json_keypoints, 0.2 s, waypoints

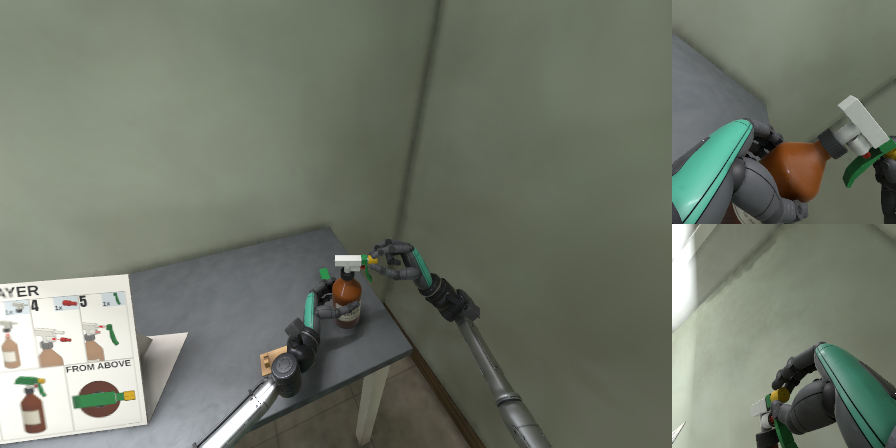R 494 -57 1080, -10 99 5, 60 2 80, 11, tips 15 33 124, 24 58 125, 6 61 126, -10 40 60, -21 39 55. L 490 12 967, 57 -82 -8, -82 -58 0, 66, tips 15 -4 125, 21 -85 125, 4 -85 125, -12 -86 122, -27 -82 109. Base. Camera 100 6 1444, 82 6 -56, 7 -100 0
{"right": {"points": [505.5, -176.5, 1073.8, 484.5, -57.5, 1067.4, 503.4, -57.0, 1092.5], "thumb": [14.8, 33.1, 124.1], "index": [24.0, 58.1, 125.4], "middle": [6.1, 61.1, 125.6], "ring": [-9.6, 40.0, 60.3], "little": [-20.8, 39.4, 54.8]}, "left": {"points": [420.7, 110.0, 976.8, 454.5, -12.5, 967.5, 524.6, 36.8, 967.4], "thumb": [15.1, -4.5, 124.6], "index": [21.0, -85.0, 125.3], "middle": [4.4, -85.5, 125.4], "ring": [-12.4, -85.6, 122.0], "little": [-27.4, -81.9, 108.6]}, "base": [0.0, 0.0, 0.000]}

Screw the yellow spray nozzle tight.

{"right": {"points": [499.6, -176.7, 1075.3, 484.6, -57.3, 1079.8, 504.4, -56.6, 1082.3], "thumb": [15.8, 43.6, 121.0], "index": [22.5, 53.4, 123.4], "middle": [6.2, 53.8, 122.5], "ring": [-9.6, 41.0, 56.8], "little": [-21.1, 40.7, 51.4]}, "left": {"points": [421.9, 110.6, 976.9, 460.5, -8.1, 967.6, 519.1, 32.4, 967.5], "thumb": [15.7, -44.8, 117.7], "index": [20.5, -62.5, 122.3], "middle": [4.7, -73.6, 123.5], "ring": [-11.9, -78.6, 121.4], "little": [-27.4, -81.6, 108.6]}, "base": [-0.1, -0.2, -0.001]}
